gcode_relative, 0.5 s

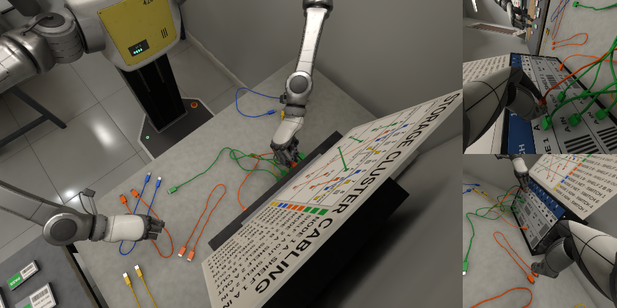R 620 -351 193, 13 22 -97, 66 71 25, 14, tips 15 29 134, 17 72 136, 7 47 80, -11 44 71. L 746 95 220, 69 -3 -72, 1 100 -4, 3, tips 16 -37 134, 17 -65 136, 7 -49 68, -12 -47 60. Base. Camera 830 -220 941, -29 24 -93, 65 76 -1

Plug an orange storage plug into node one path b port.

T2 G91 G1 X8.4 Y1.2 Z-1.3 A0.0 B0.0 C0.0 S0.0
T2 M100 (thumb) 1.2 -0.8 -0.3
T2 M100 (index) 1.0 1.1 -1.0
